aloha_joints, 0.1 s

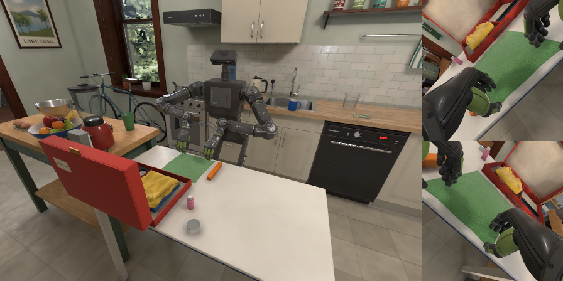R joints 67 41 -91 119 28 -71 76, 458 -89 835, 6 1 -100, 98 21 6, 34, tips 15 22 124, 21 72 125, 4 71 125, -13 72 122, -28 74 109. L joints 50 38 -70 119 24 -78 61, 460 89 838, 6 -1 -100, -97 21 -6, 34, tips 15 -23 125, 21 -71 125, 4 -71 125, -12 -72 121, -28 -74 109. Torso joints 400. Base. Camera 1374 561 1469, -80 -40 -45, -45 89 1
[0.869, 0.665, -1.221, 2.070, 0.423, -1.364, 1.069, 0.35, 0.015, -0.023, 0.125, 0.021, -0.071, 0.125, 0.004, -0.071, 0.125, -0.012, -0.072, 0.121, -0.028, -0.074, 0.109, 1.171, 0.708, -1.587, 2.072, 0.481, -1.246, 1.321, 0.36, 0.015, 0.022, 0.124, 0.021, 0.072, 0.125, 0.004, 0.071, 0.125, -0.013, 0.072, 0.122, -0.028, 0.074, 0.109, 0.400, 0.000, 0.000, 0.000]

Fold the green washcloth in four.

[0.861, 0.666, -1.224, 2.064, 0.412, -1.354, 1.070, 0.35, 0.015, -0.023, 0.125, 0.021, -0.071, 0.125, 0.004, -0.071, 0.125, -0.012, -0.072, 0.122, -0.027, -0.074, 0.109, 1.163, 0.705, -1.589, 2.067, 0.470, -1.242, 1.323, 0.36, 0.015, 0.022, 0.124, 0.021, 0.072, 0.126, 0.004, 0.071, 0.126, -0.013, 0.072, 0.122, -0.027, 0.074, 0.109, 0.400, 0.000, 0.000, 0.000]
